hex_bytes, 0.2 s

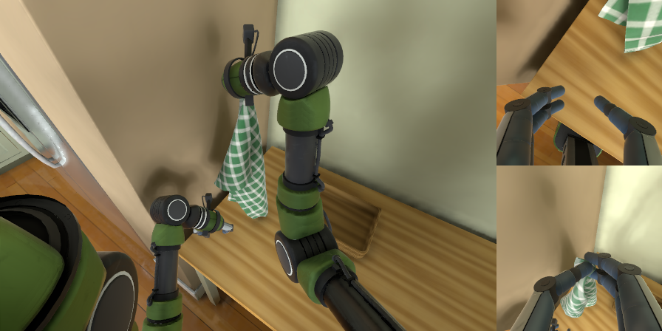R -8 257 483, -6 55 83, 100 -3 9, 0, tips 0 10 138, 12 16 146, -12 14 146. L -107 699 360, 6 96 26, 100 -5 -6, 43, tips 0 31 145, 12 -29 147, -12 -29 146. Base. Head 21 47. Camera 1566, 0 73 68, 100 0 0

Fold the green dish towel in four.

800800800800800800FFF800800800800800800800800800800800800800800800A92800800800800800800800800800800800800800800
